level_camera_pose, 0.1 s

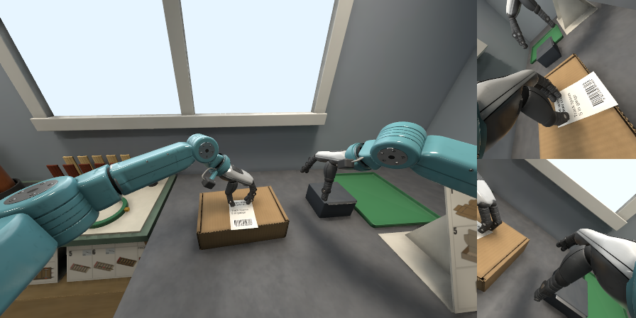R 231 294 395, -19 98 10, -15 -13 98, 96, tips 15 -12 123, 22 105 124, 4 107 125. L 6 365 386, -2 100 -1, -94 -3 -33, 35, tips 15 -21 124, 21 -72 125, 4 -72 125. Base. Head 0 29. Camera 1257, 0 48 88, 100 0 0
R558574349481598510485487598096t500500500i500500500m500500500 L502591346498600499406497467035t500500500i500500500m500500500 B500500500 E500500

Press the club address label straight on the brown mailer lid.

Rm500500501 L501593346497600499406497467036i500499501
